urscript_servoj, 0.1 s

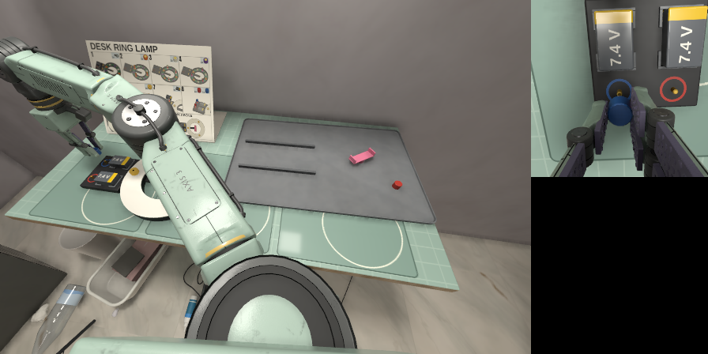R joints -32 102 -92 40 99 -98 -9, 650 544 84, 0 0 -100, -99 16 0, 20. Torso joints 586. Base. Head 3 52. Camera 231 3 508, 62 3 -79, 5 -100 0
servoj([-0.5537, 1.7764, -1.6092, 0.6955, 1.7349, -1.7029, -0.1559])
rq_move(213)
set_torso([0.586])
set_base([0.000, 0.000, 0.0000])
set_head([0.0464, 0.9070])

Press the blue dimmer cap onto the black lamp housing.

servoj([-0.5530, 1.7765, -1.6089, 0.6967, 1.7347, -1.7028, -0.1560])
rq_move(233)
set_base([0.000, 0.000, 0.0001])
set_head([0.0489, 0.9060])
